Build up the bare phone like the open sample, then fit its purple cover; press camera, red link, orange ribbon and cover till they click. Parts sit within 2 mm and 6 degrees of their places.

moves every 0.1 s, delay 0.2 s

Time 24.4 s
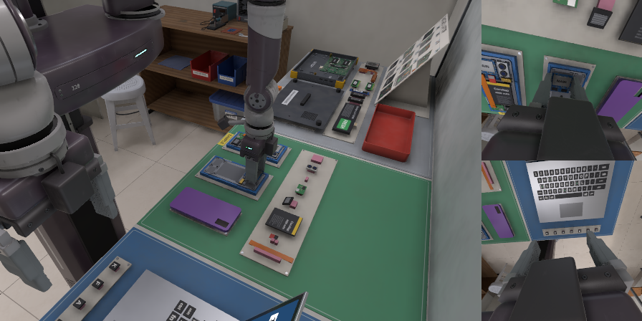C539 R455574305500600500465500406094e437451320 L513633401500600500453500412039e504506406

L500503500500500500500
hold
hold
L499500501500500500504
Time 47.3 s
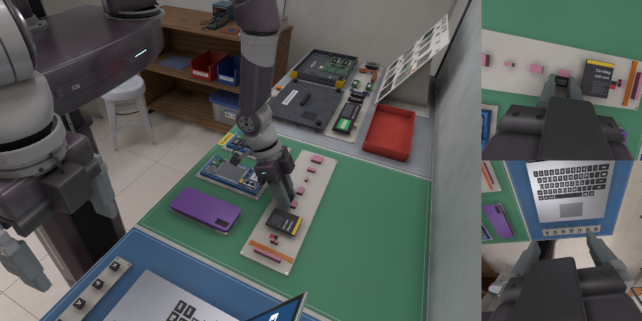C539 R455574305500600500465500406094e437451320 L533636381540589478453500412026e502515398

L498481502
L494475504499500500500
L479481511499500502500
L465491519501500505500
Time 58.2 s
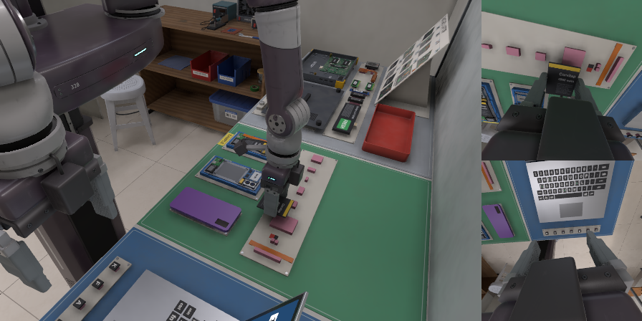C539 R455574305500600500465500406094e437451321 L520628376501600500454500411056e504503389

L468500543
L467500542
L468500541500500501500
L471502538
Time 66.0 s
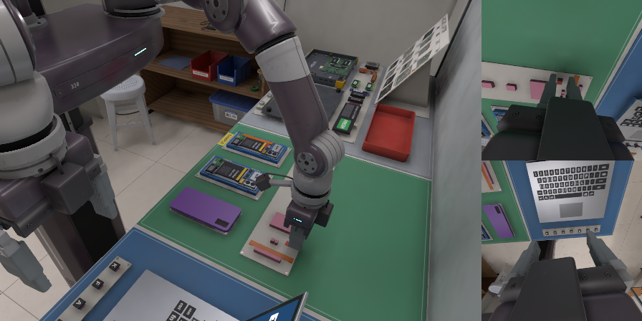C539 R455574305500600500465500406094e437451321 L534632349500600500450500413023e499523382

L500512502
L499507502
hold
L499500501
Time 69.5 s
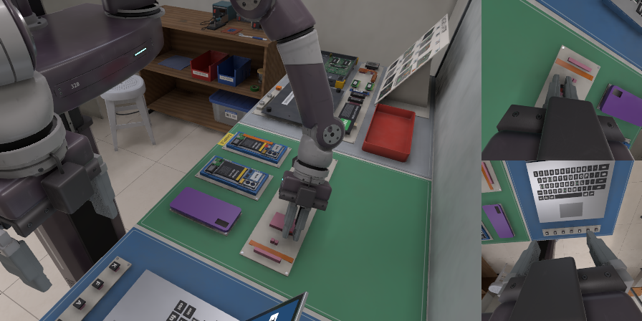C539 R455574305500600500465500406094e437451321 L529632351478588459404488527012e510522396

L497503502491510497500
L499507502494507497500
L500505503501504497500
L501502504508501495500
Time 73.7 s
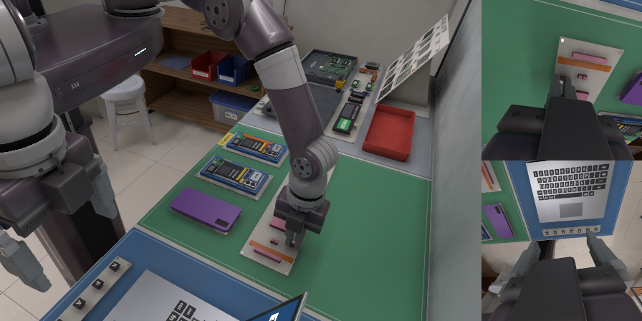C539 R455574305500600500465500406094e437451321 L532636351500600500411499546009e499525382

L499495501500468500500
L499497501500466500500
L499498501501466500500
L499499501501465500500
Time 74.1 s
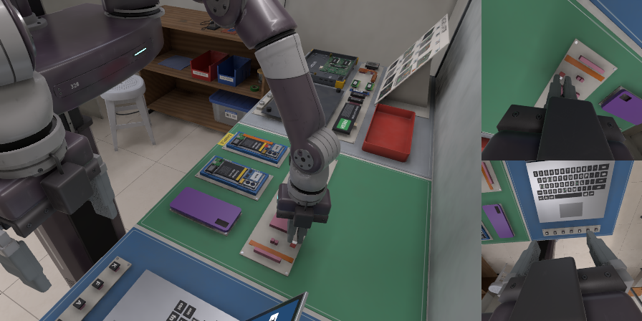C539 R455574305500600500465500406094e437451321 L532632351500600500400500507009e500521382

L499499501500465500500
L500499500500466500500
L500499500500466500500
L499499501500466500500
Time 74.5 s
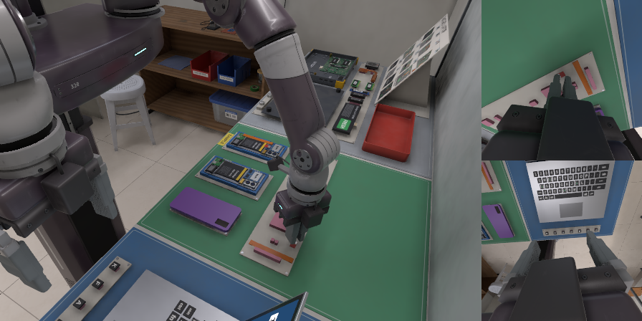C539 R455574305500600500465500406094e437451321 L532632351500600501414500450009e499521382

L499499501500465500500
L500499501500465500500
L500499501500466500500
L499500501500466500500
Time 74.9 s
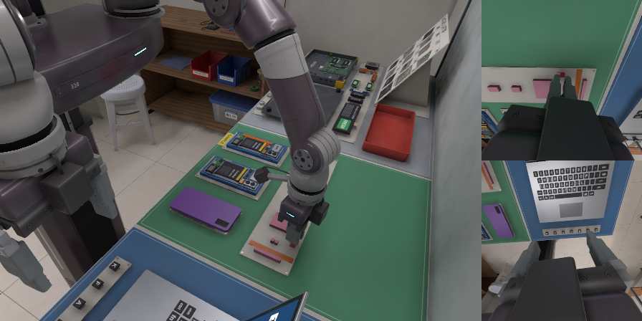C539 R455574305500600500465500406094e437451321 L532632350500600501450500413009e499521382

L499500500500465500500
L499499501500465500500
L499499501500466500500
L500499501500466500500
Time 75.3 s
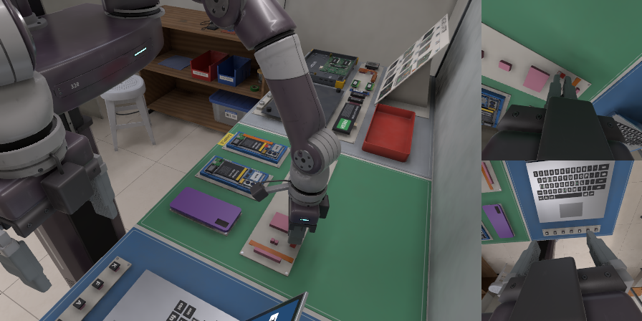C539 R455574305500600500465500406094e437451321 L532632350499600501494501400009e499521382

L500499501500465500500
L499499501500465500500
L499500500500466499500
L500500500500466499500
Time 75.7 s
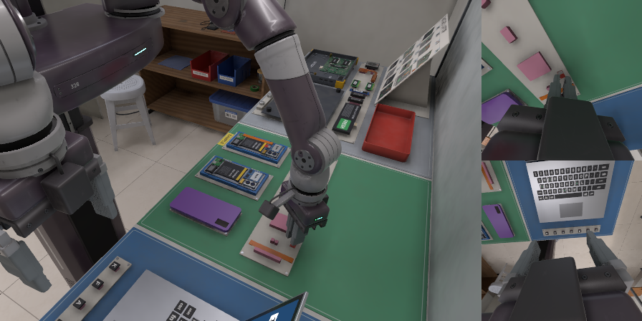C539 R455574305500600500465500406094e437451321 L532632350499600500551501414009e499521382

L500499500500468500500
L499499501500481500500
L499499501500494500500
hold
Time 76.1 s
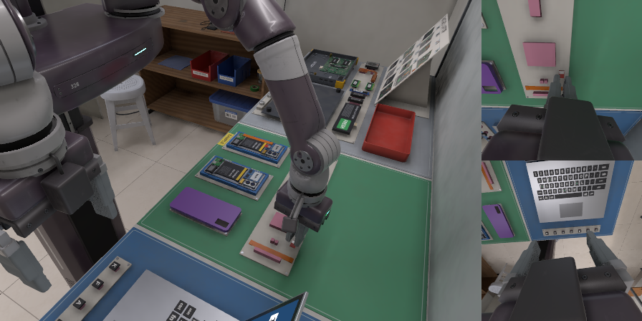C539 R455574305500600500465500406094e437451321 L532632350500600500583500444009e499522382

hold
L499499502500500500514
hold
hold
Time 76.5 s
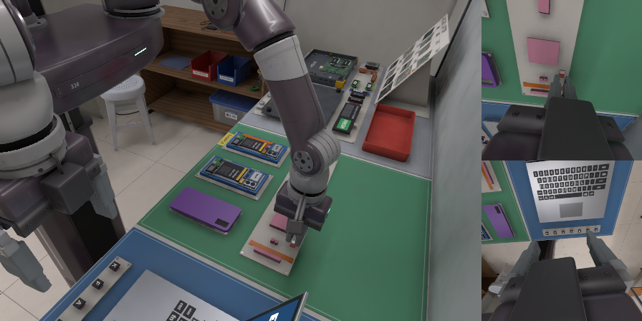C539 R455574305500600500465500406094e437451321 L532632350500600500586501449011e499522382

hold
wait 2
L500505501499499499500
L500511501499498499500
L499512502
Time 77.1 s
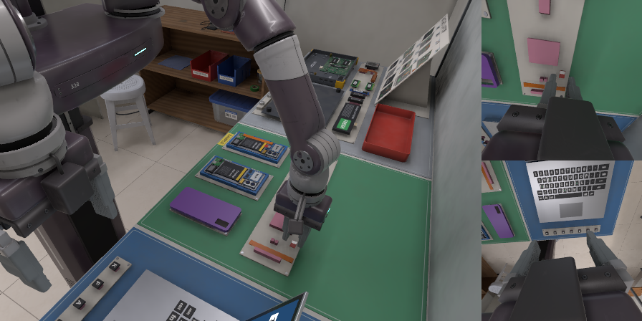C539 R455574305500600500465500406094e437451321 L532633350500600500586500449023e499522382

L499510502500499499500
L500506501
hold
hold
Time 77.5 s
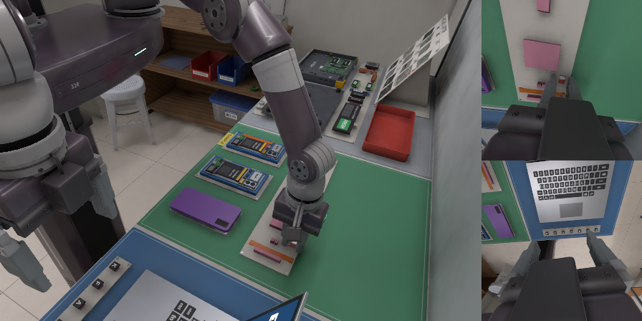C539 R455574305500600500465500406094e437451321 L532638350501600500587499451023e498527382

hold
L499499501500500500486
hold
hold
hold
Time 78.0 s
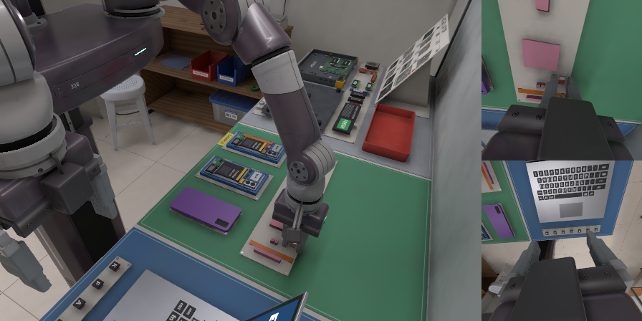C539 R455574305500600500465500406094e437451321 L532638350501600500587499451011e498527382

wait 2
L499495501
L499489502499501500500
L497480507500505500500
L493475514500510500500
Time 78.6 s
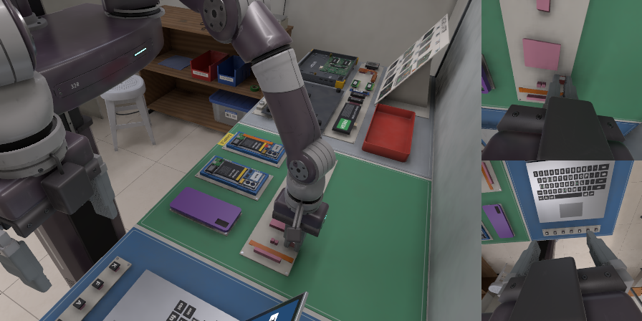C539 R455574305500600500465500406094e437451321 L532637350501600500587499451012e498526382

L486481527500521500500
L480491539501531500500
L478497544501535501500
L478499544501536501500
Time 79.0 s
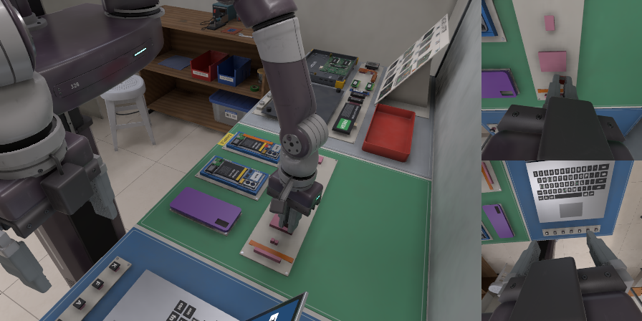C539 R455574305500600500465500406094e437451321 L528629358501600499573498432012e500513383

L478500544500536501500
Re500500500 L478500543500535500500e510488514
L480500540501533500500
Re500499500 L482500536501530501500e503496517
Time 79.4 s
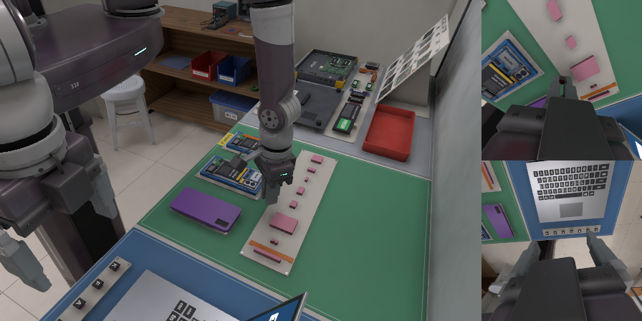C539 R455574305500600500465500406094e437451321 L518628379500600499521499402012e503502391

Re501500500 L483501534500529501500e494500525
Re502500500 L481501536499530500500e486501531
Re502500499 L480502536499529501500e483503532
Re502500499 L484507528500522501500e486509526
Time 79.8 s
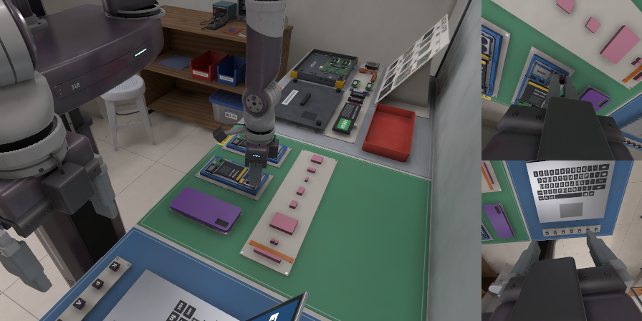C539 R455574305500600500465500406094e437451321 L511629392500600500481500402012e503501397

Re502500499 L489511518499514501500e491512517
Re502500499 L494507508e497508507
Le503502500
L499500501500500500500e503500499
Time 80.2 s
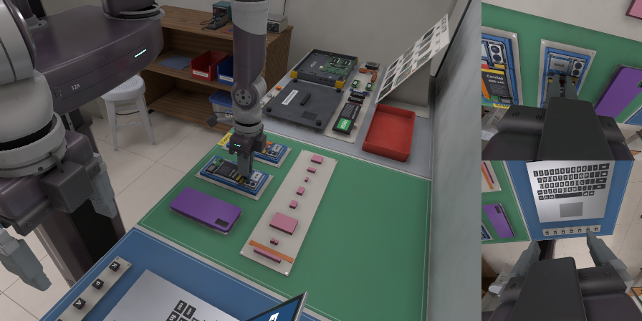C539 R455574305500600500465500406094e438451320 L506632403500600499454499411012e496505408

hold
hold
hold
hold
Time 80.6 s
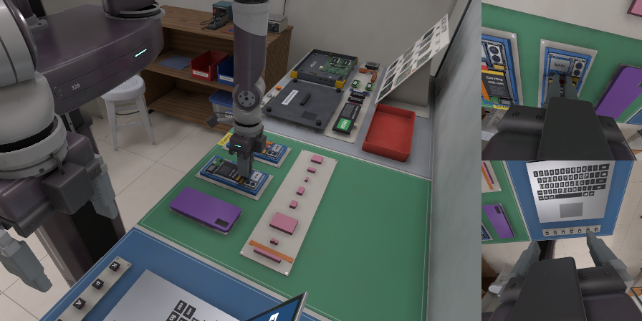C539 R455574305500600500465500406094e438451320 L506632403499600500454499411012e497505408

hold
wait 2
L500501501
L500503501
L500504501
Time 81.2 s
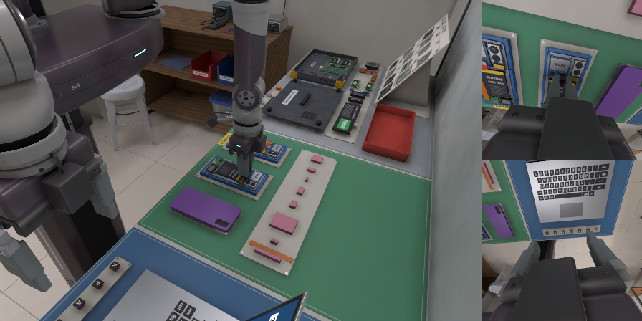C539 R455574305500600500465500406094e438451320 L506632403499600500454499411012e497505408

hold
hold
L499501501500500500504
hold
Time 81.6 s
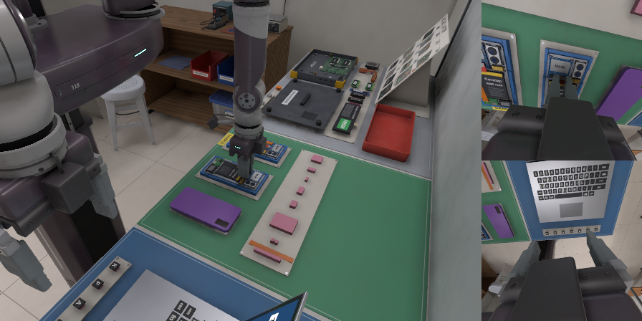C539 R455574305500600500465500406094e438451320 L506633403499600500454499411012e497506408

hold
hold
L500499500
L500496500
L499493501
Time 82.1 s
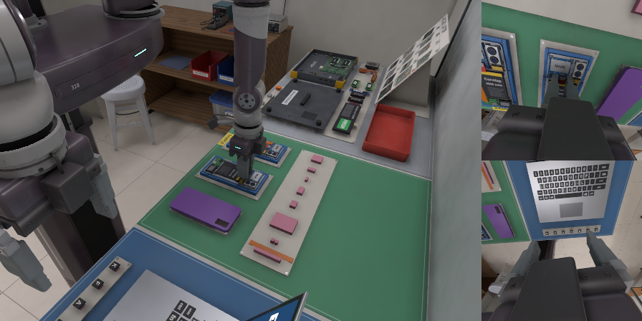C539 R455574305500600500465500406094e438451320 L506634403499600500454499411016e497506408

hold
hold
L499499501
hold
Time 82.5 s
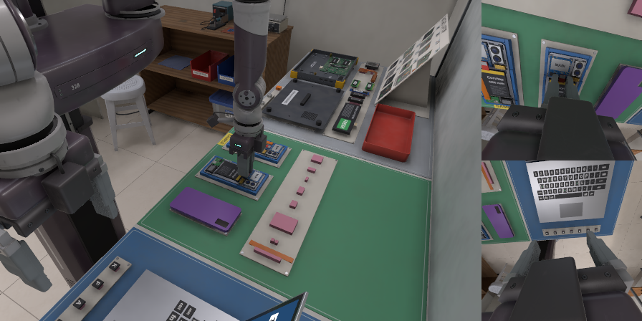C539 R455574305500600500465500406094e438451320 L506632403499600500454499411016e497505408

L500499500500500500484
L501499500
L501500499
L500502500
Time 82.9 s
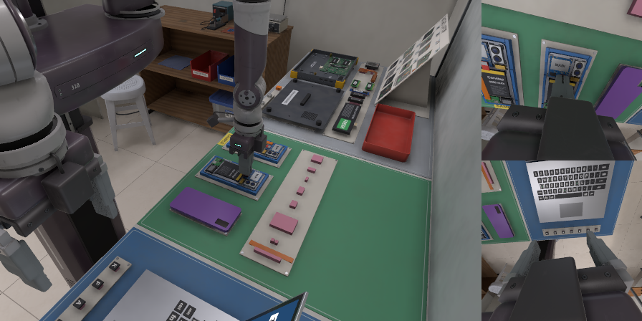C539 R455574305500600500465500406094e438451320 L507632403499600500454499411000e497505408

L500504500
L500505500
L499505501
L499504501
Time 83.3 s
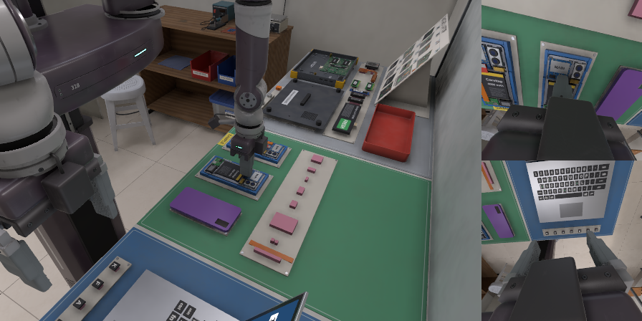C539 R455574305500600500465500406094e438451320 L507633402499600500454499411000e498506408

hold
L499498501500500500500
L499494501
L500493501
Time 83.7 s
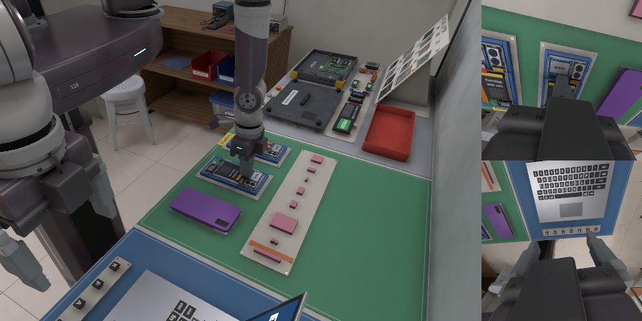C539 R455574305500600500465500406094e438451320 L507633403500600500454500411000e498506408

L499496501
hold
hold
hold
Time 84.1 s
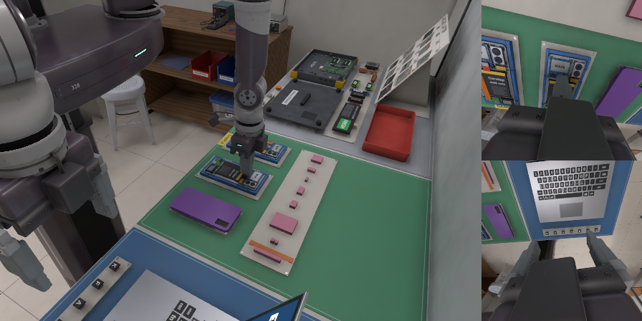C539 R455574305500600500465500406094e438451320 L507632403500600500454500411000e498504408

hold
L499494493500500500523
L500489483
L500491470
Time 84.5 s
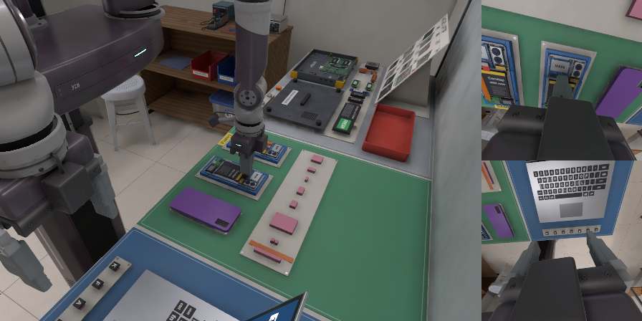C539 R455574305500600500465500406094e438451320 L507631401500600500454500411002e498503407

L501496458
Re498502501 L502499451e504500456
Re499501502 L503499449500500499500e499501458
L502499449
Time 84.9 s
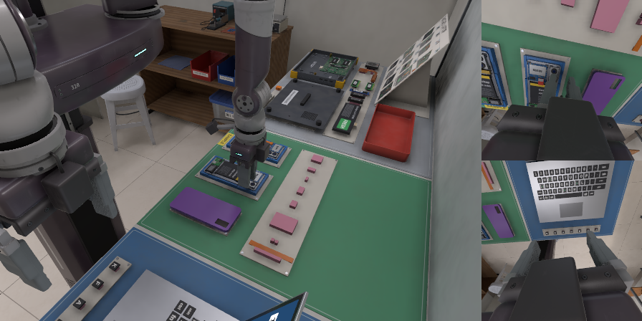C539 R455574305500600500465500406094e438451320 L507629387500600500454500411023e499501396

L502499449
L501499450
L501501455499501500500
L501506468
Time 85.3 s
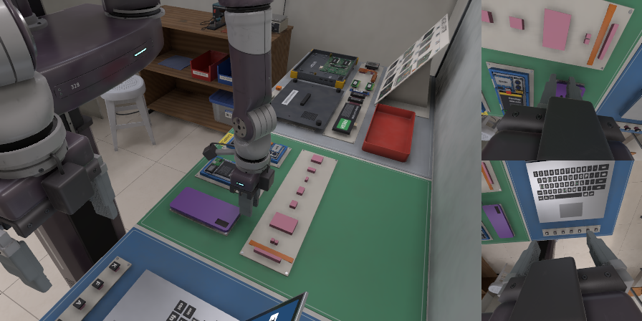C539 R455574305500600500465500406094e437451320 L508629362501600501454501411023e493504379

L501510482
L500508492
hold
hold
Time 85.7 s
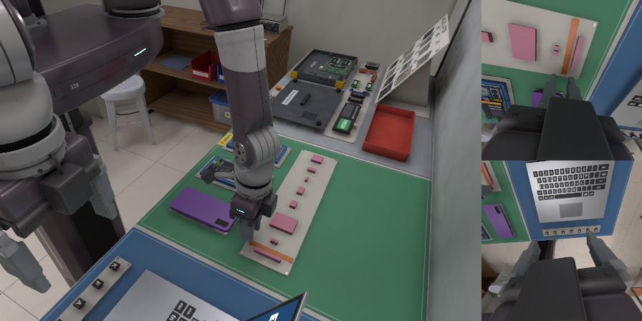C539 R455574305500600500465500406094e437451320 L508632353500600501453501412023e491509375

hold
hold
hold
hold
L500505501
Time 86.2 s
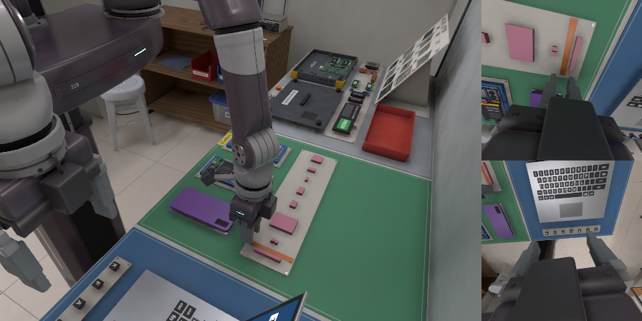C539 R455574305500600500465500406094e437451320 L508632352501600500453500412023e490510375

L500510500
L500512500
L499511500
L499506501
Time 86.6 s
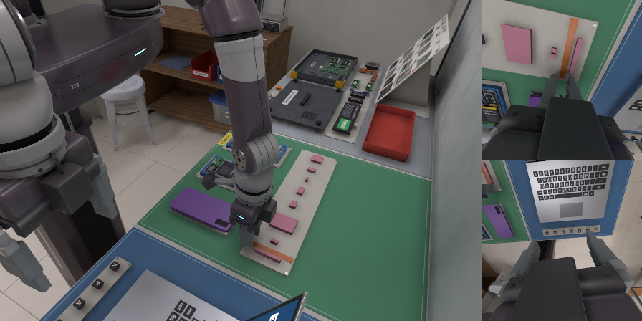C539 R455574305500600500465500406094e437451320 L509635352500600500453500412023e490513375

hold
hold
L499499501499499500486
hold
L500499501500500500500
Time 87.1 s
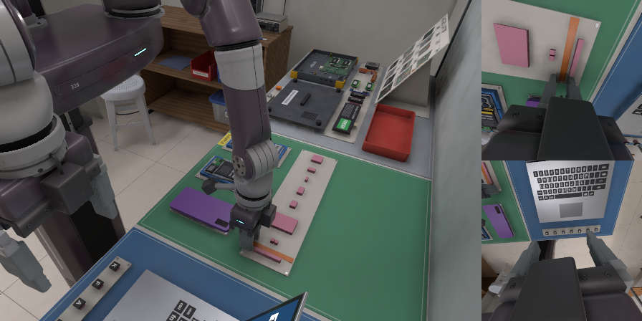C539 R455574305500600500465500406094e437451320 L508638352501600500453500412023e490516375

hold
hold
hold
L499495501
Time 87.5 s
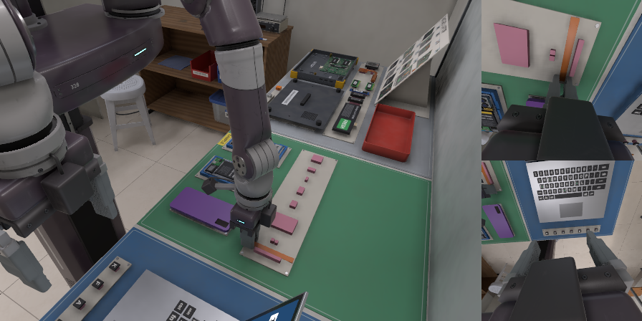C539 R455574305500600500465500406094e437451320 L508638352500600500454500411011e491516375

L499489502
L498481506
L496477512
L492482526
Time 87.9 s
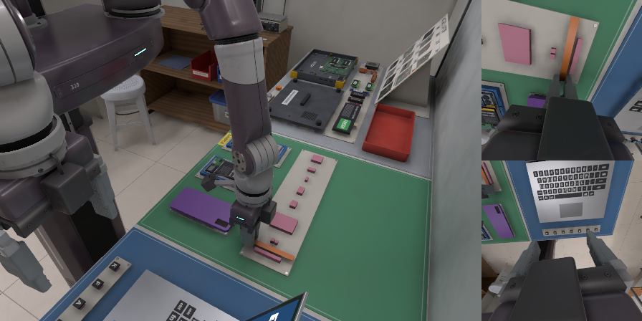C539 R455574305500600500465500406094e437451320 L508633353501600499454500411012e491511375

L488491540
L486497547
L486499549
L485500549
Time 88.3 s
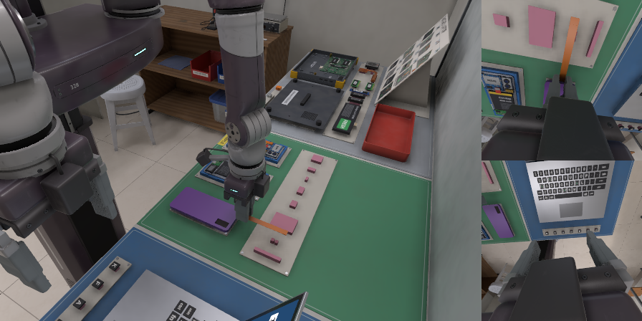C539 R455574305500600500465500406094e437451320 L505628365501600499453499411012e492503378

L485500548
L485500548
L485500548
Re500500500 L485500547e518504523
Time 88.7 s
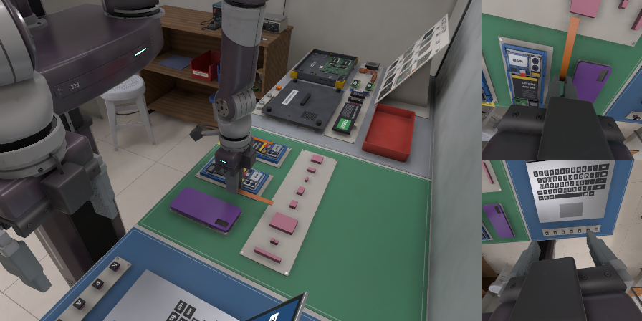C539 R455574305500600500465500406094e437451320 L498628388500600499453499411012e499500389

L485500548501500500500
L486501547
L487502542
L490506531
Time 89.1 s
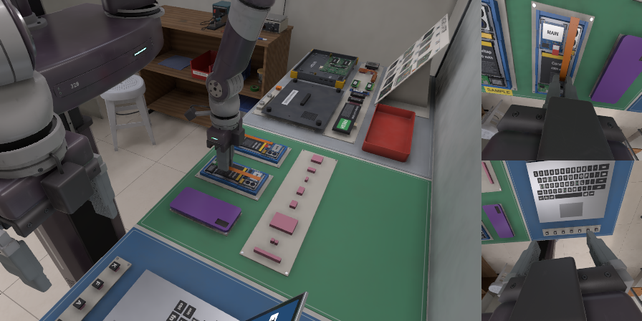C539 R455574305500600500465500406094e437451320 L492629409500600499453499411012e507503401

L494510519
L497507508
hold
hold
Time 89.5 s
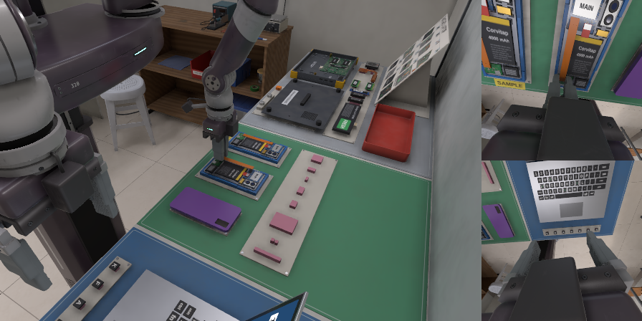C539 R455574305500600500465500406094e437451320 L489632418500600499454499411012e511508410

hold
hold
hold
hold
hold
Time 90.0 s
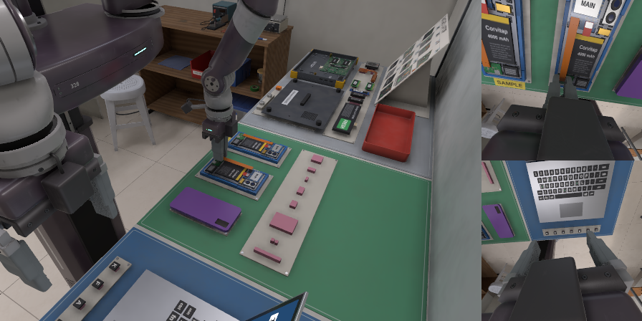C539 R455574305500600500465500406094e437451320 L489632418500600499454499411012e511508410

hold
L499500500
L499502500
L499504500
L499504500500499500500
L498503500
hold
